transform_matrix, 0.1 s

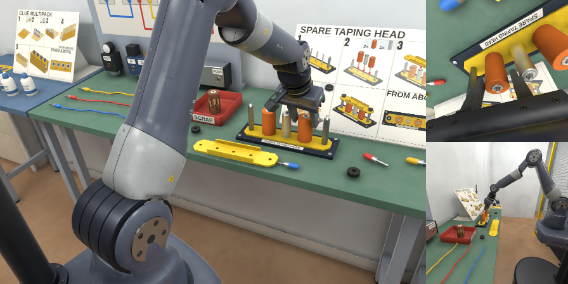R 636 38 82, 38 1 -92, -5 100 -1, 48. Camera -81 -358 565, 57 61 -56, 68 -72 -9
matrix: -0.922 -0.047 0.384 0.636 -0.047 0.999 0.009 0.038 -0.384 -0.010 -0.923 0.082; gripper: 0.048

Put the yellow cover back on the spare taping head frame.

matrix: -0.921 -0.048 0.386 0.636 -0.048 0.999 0.008 0.038 -0.386 -0.011 -0.923 0.101
